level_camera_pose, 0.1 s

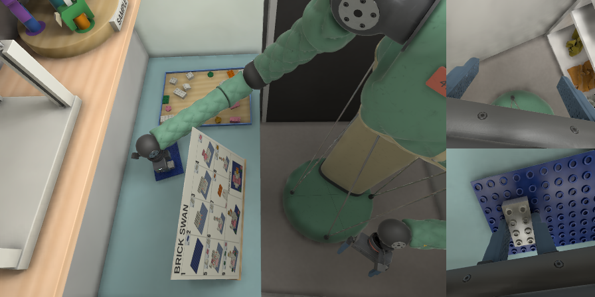R -359 1019 385, 1 100 0, -27 0 96, 30. L 372 1059 -1, -32 86 -39, -78 0 63, 110. Base. Camera 1049, -10 91 41, 99 11 0
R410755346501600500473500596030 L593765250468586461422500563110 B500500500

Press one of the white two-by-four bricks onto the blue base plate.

R410756346500600500473500596045
